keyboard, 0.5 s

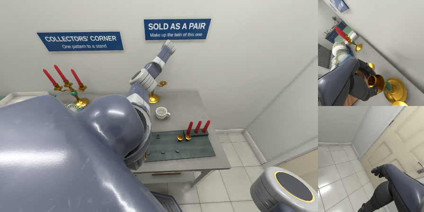R 494 472 -151, 0 100 0, 82 0 57, 96, tips 15 -12 123, 21 106 124, 4 106 125, -13 107 122, -28 104 102. L -56 451 719, 0 100 0, 99 0 -15, 25, tips 15 -26 125, 24 -66 126, 7 -65 126, -10 -40 66, -22 -39 59. Base. Head 55 46. Camera 664, 0 72 69, 100 0 0

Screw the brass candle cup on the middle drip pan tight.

L> e13 x17 thumb 1 -6 -1 index 0 3 0 middle 0 3 -1 ring 0 0 -5 little 1 0 -4
